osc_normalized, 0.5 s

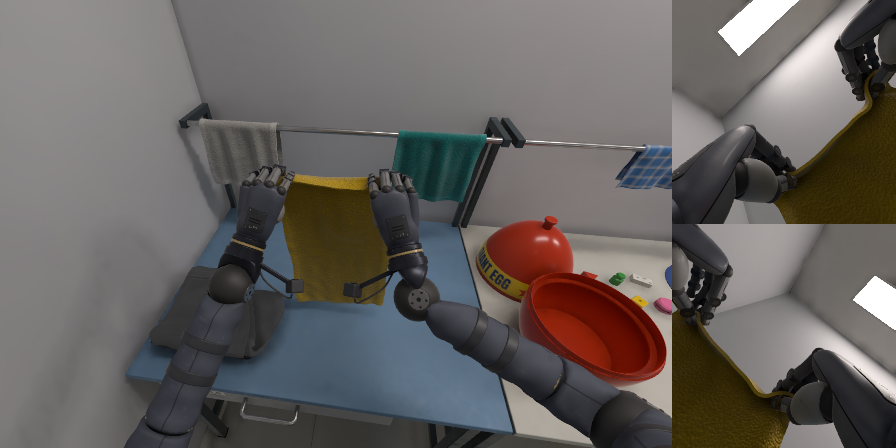R 594 -78 1246, 100 5 0, -1 28 96, 0, tips 17 42 125, 22 54 127, 2 50 126, -13 47 122, -28 49 109. L 608 95 1245, 98 -19 0, 5 27 -96, 0, tips 16 -38 126, 22 -52 126, 4 -50 125, -12 -47 122, -28 -49 110. Base. Head 0 42. Camera 134 0 1553, 74 0 -67, 0 -100 0

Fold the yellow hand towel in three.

[0.148, -0.078, -0.009, 0.001, 0.101, -0.018, 1.00, 0.000, 0.000, 0.000, 0.000, 0.000, 0.000, 0.000, 0.000, 0.000, 0.000, 0.000, 0.000, 0.000, 0.000, 0.000, 0.170, -0.078, -0.004, 0.025, 0.095, -0.026, 1.00, 0.000, 0.000, 0.000, 0.000, 0.000, 0.000, 0.000, 0.000, 0.000, 0.000, 0.000, 0.000, 0.000, 0.000, 0.000, 0.000, 0.000, 0.000, 0.000, 0.000]
